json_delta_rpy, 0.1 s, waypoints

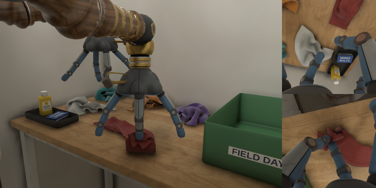R 347 -156 72, -13 -7 -99, 87 48 -14, 0, tips 0 -10 181, 115 0 177, 0 9 182, -116 0 177. L 528 130 169, 0 -1 -100, -50 -87 1, 41, tips 0 30 179, 146 0 158, 0 -30 179, -144 0 160. Base. Camera -181 -481 339, 83 50 -25, 52 -86 0

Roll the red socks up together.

{"right": {"position": {"x": 0.6, "y": 0.7, "z": -0.3}, "rotation": {"roll": 0.0, "pitch": -0.2, "yaw": 0.0}, "thumb": {"thumb_x": 0.0, "thumb_y": 28.2, "thumb_z": -18.6}, "index": {"index_x": -0.4, "index_y": 0.0, "index_z": 0.2}, "middle": {"middle_x": -0.1, "middle_y": -39.7, "middle_z": -28.8}, "ring": {"ring_x": 0.4, "ring_y": 0.0, "ring_z": 0.2}}, "left": {"position": {"x": -0.1, "y": -0.4, "z": -0.5}, "rotation": {"roll": 0.3, "pitch": 0.0, "yaw": 0.5}, "grip": 0.20, "thumb": {"thumb_x": 0.0, "thumb_y": 0.1, "thumb_z": 0.1}, "index": {"index_x": 0.0, "index_y": 0.0, "index_z": 0.1}, "middle": {"middle_x": 0.0, "middle_y": -1.0, "middle_z": -0.4}, "ring": {"ring_x": -3.3, "ring_y": 0.0, "ring_z": -3.2}}, "base": {"forward": 0.0, "left": 0.2, "turn_left": 0.0}}
